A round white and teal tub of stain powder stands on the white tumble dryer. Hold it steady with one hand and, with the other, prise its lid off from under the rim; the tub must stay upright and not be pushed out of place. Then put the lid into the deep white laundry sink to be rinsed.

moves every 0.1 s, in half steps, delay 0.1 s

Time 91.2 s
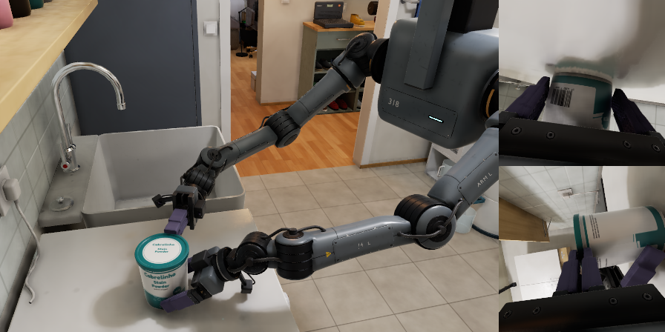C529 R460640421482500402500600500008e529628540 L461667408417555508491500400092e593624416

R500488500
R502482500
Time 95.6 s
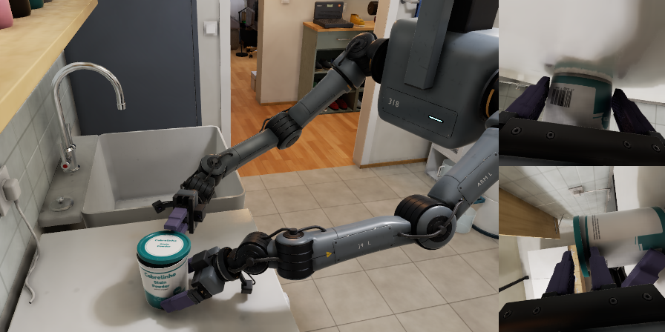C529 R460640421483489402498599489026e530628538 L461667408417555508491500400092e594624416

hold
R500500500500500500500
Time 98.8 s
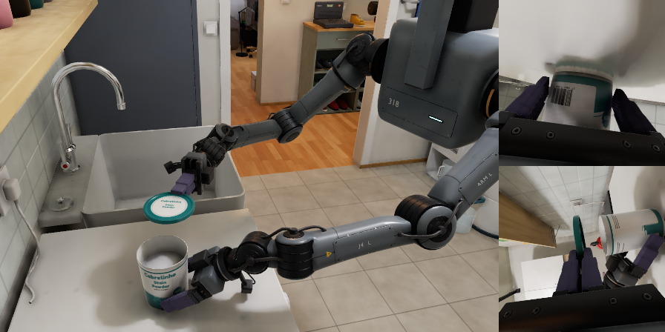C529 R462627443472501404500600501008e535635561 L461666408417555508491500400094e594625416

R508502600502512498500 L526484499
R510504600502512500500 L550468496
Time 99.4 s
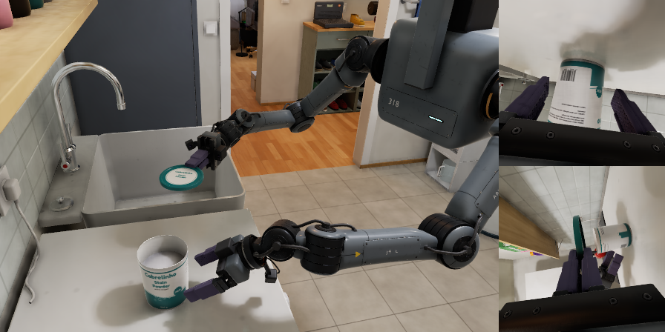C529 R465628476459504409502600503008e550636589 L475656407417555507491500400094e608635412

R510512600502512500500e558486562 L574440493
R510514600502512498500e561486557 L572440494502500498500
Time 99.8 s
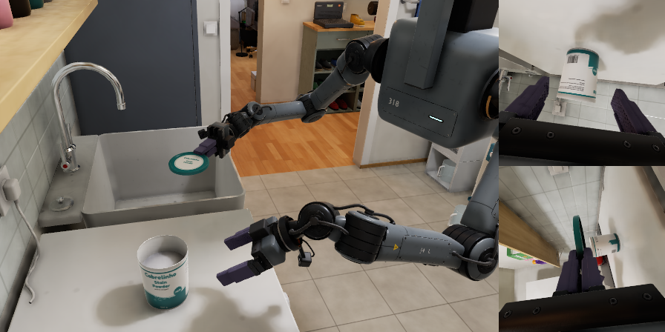C529 R467631499450506414503600505008e563633604 L492642405417556507491500400094e618639410

R509518598502512500500 L550456494
R510518587502512498500 L528478497
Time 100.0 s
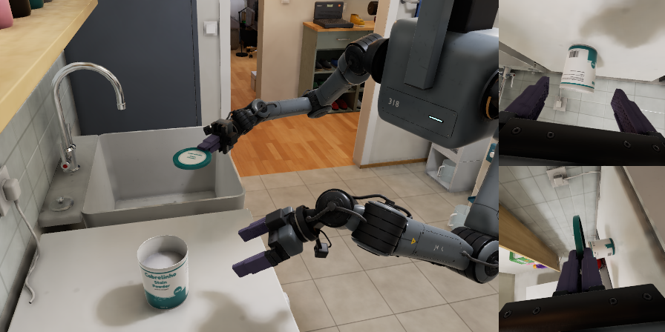C529 R468633510446507416504600506008e569630610 L499636405417556507491500400094e620640409

R508514570500510498500 L508494499
R502508538500506500500
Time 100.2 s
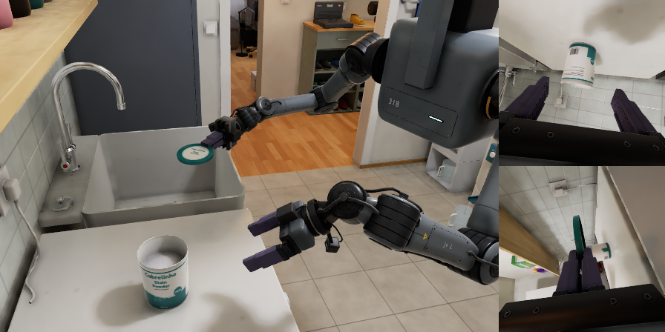C529 R470635520442508419505600506008e576628614 L503633404417556507491500400094e621640408

hold
R498500500
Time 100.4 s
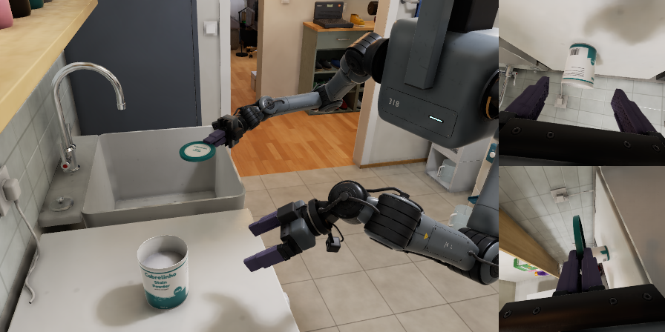C529 R470636525441508420505600506008e579627616 L503633404417556508491500400094e620640408

hold
hold
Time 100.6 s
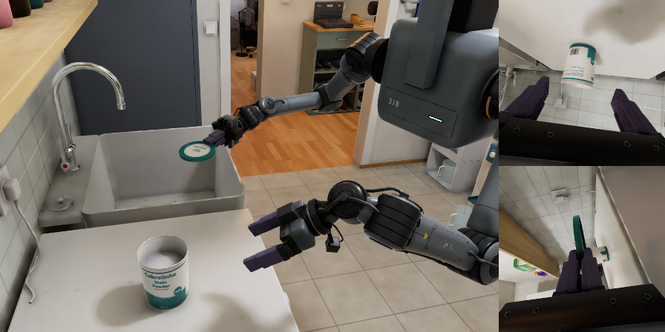C529 R470636525440508420505600506008e579627616 L503633404417556508491500400094e620640408

hold
B499498502
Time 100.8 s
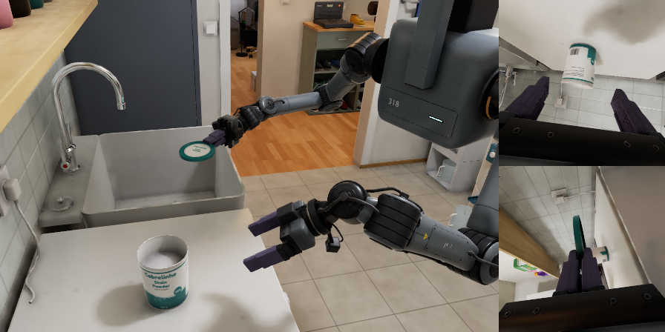C529 R470636525440508420505600506008e579627616 L503633404417556508491500400094e620640408

B495490509
B489480520
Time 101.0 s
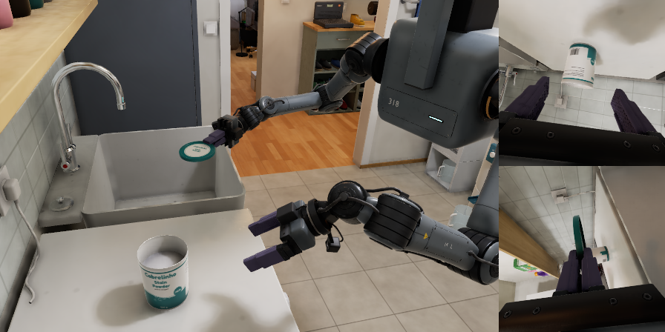C529 R470636525441508420505600506008e579627616 L503633404417556507491500400094e620640408

L501502508500500500500 B484470530
B480461538
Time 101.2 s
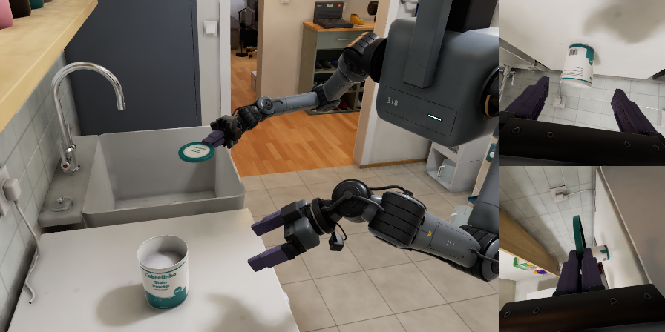C529 R469636524443508418505600506008e576627619 L506633404417556505494500400094e623639412

B477453544
B474448550
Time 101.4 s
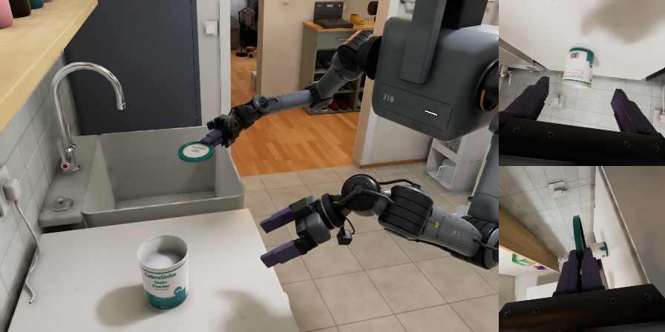C529 R468636525448508415505600507008e569627625 L512633408417556500500500400094e628640421

B473445554
B472443555
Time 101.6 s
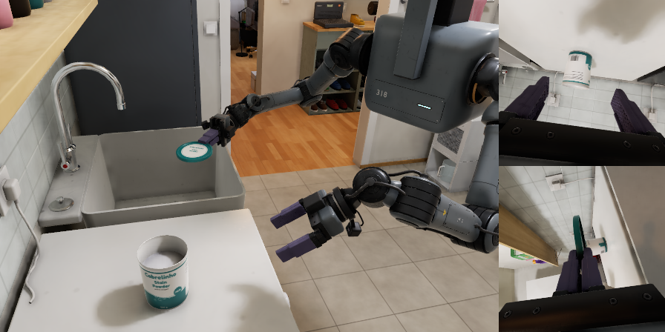C529 R466636525454508411504600507008e559627633 L519633412417556494507500400094e634640435

B473444554
B474447551
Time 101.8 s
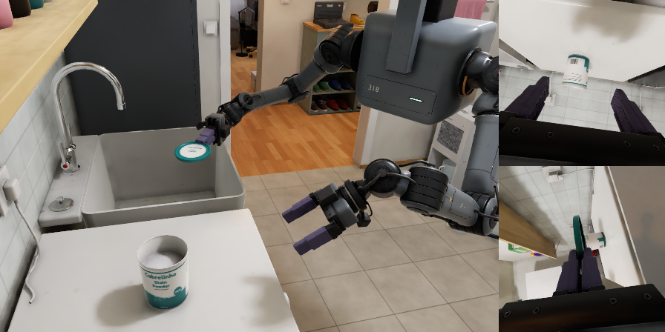C529 R464636526462508408504600507008e547627640 L526633417418556487516500401094e639640449

B476452547
B479458541
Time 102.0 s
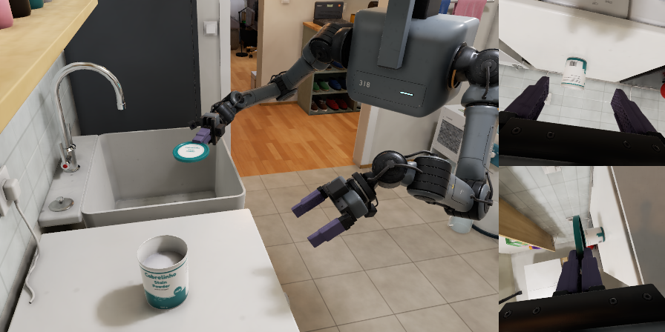C529 R462636526470508405503600508008e536627647 L533633423419556480524500403094e643640464

B483466533
B488476524
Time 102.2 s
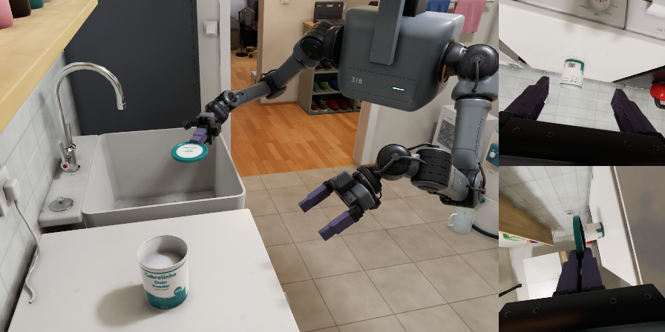C529 R460636526476508403502600508008e526627651 L538633427421556475530500405094e645640476

B492487514
hold
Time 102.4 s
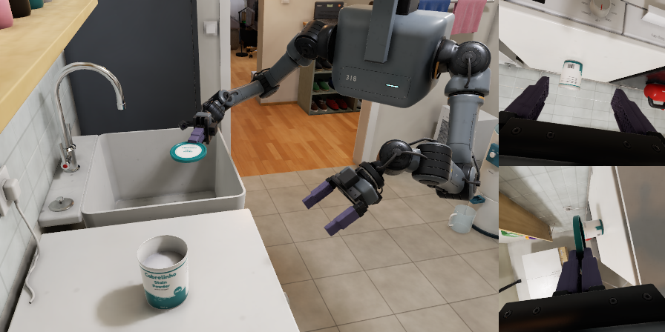C529 R459636526480508402502600508008e520627653 L540633430422556472534500406094e645640483

hold
hold
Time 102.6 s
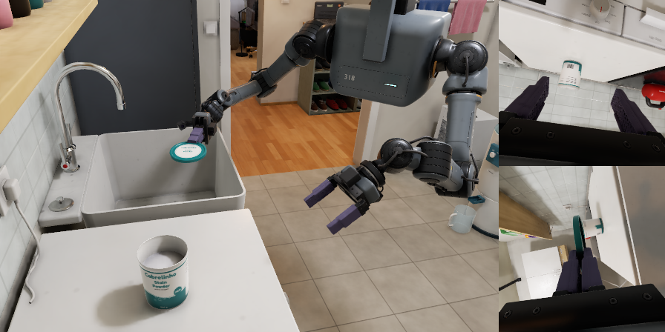C529 R459636525481508402502600508008e518627654 L542633431422556471535500406094e646640485

hold
hold
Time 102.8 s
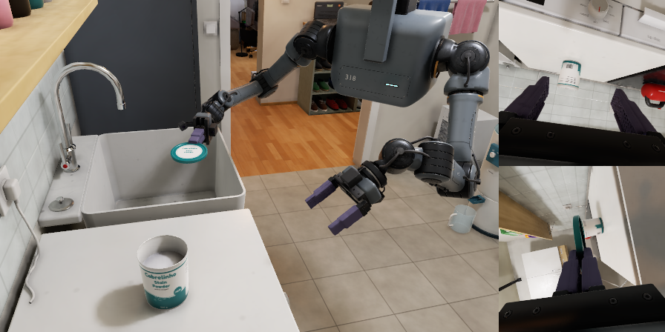C529 R460636525481508402502600508008e519627654 L542633430422556471535500406094e646640484

hold
hold
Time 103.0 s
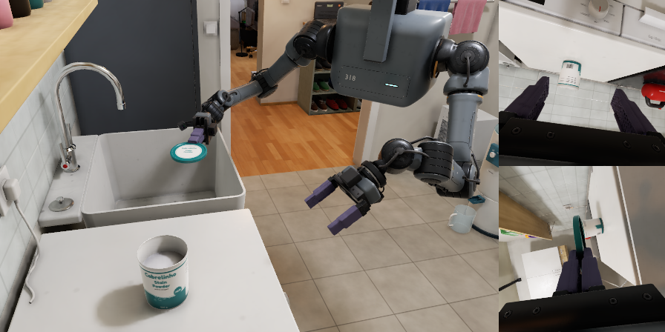C529 R459636525481508402502600508008e519627654 L542633430422556471535500406094e646640484

hold
hold
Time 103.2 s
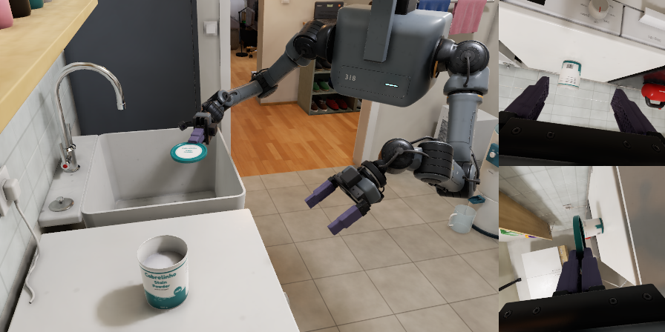C529 R460636525481508402502600508008e519627654 L542633430422556471535500406094e646640484

R495532511506496499500
R492564519512492499500
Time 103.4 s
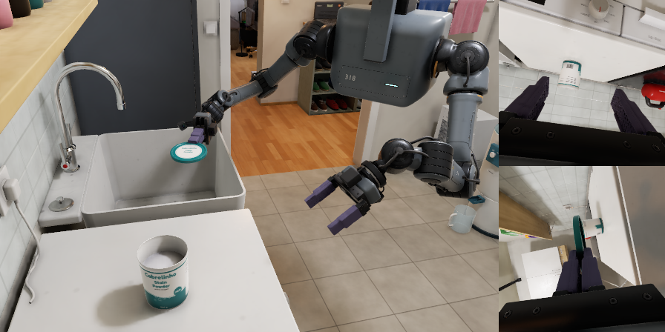C529 R459637525481509402502600508008e519627654 L542633430422556471535500406094e646640484

R491584523516488498500
R491594523522484497500
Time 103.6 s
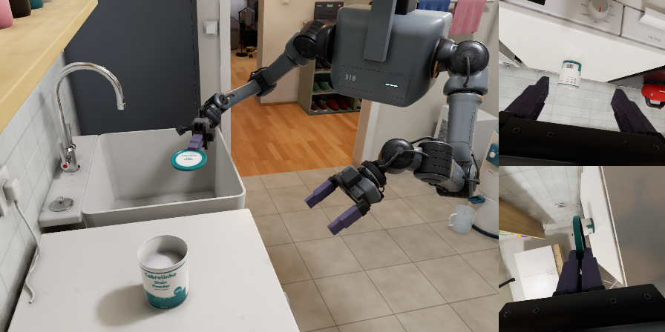C529 R458645528485514402502599514008e517626654 L542633430422556471535500406094e646640484

R491596523526482497500
R492596521528482497500
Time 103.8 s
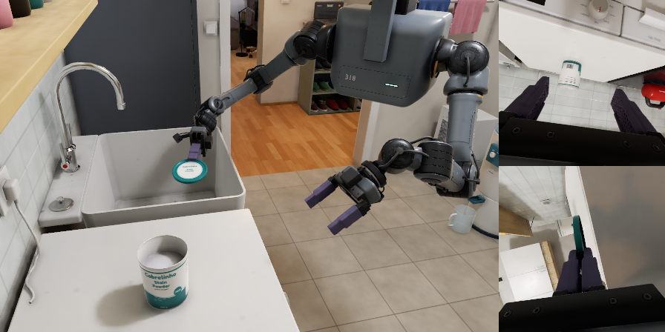C529 R457656530492523403502597523008e514623654 L542633430422556471535500406094e646640484

R494594519528482499500
R496592519528482501500
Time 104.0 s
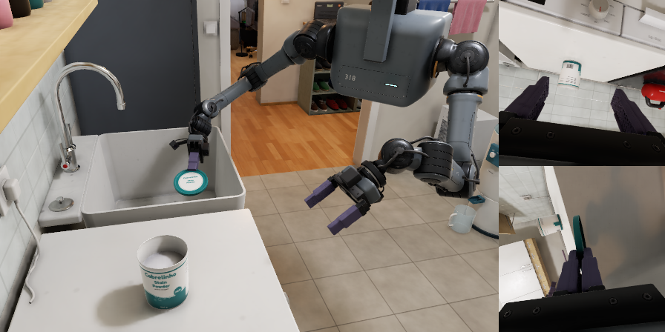C529 R456667533499533406501594533008e508620653 L542633430422556471535500406094e646640484

R496594519529482503500
R496596517529482503500
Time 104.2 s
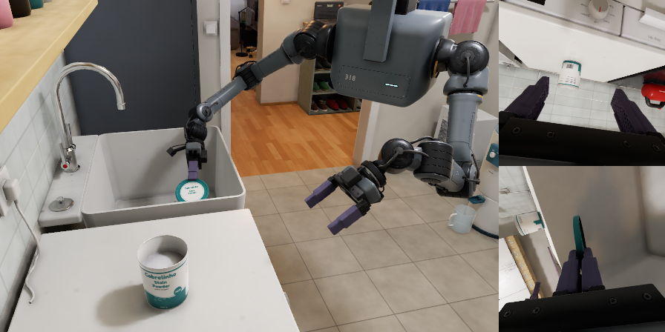C529 R456677535505543410498590543008e503618649 L542633430422556471535500406094e646640484

R498598514529482503500
R497600512527482503500
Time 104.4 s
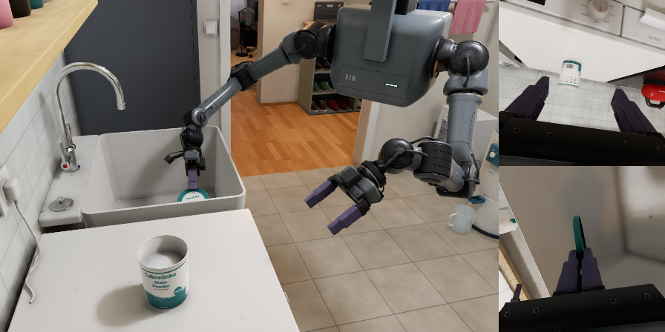C529 R456688536511552415493585552008e498617644 L542633431422556471535500406094e646640484

R499600512523484503500
R499600510519488504500
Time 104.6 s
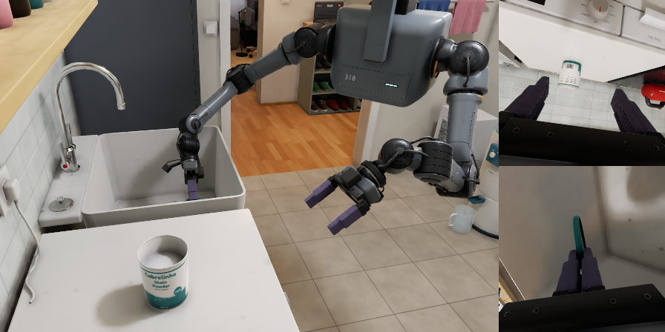C529 R455700538516560422488580559008e494618637 L542633430422556471535500406094e646640484

R501600506515492504500
R500596502
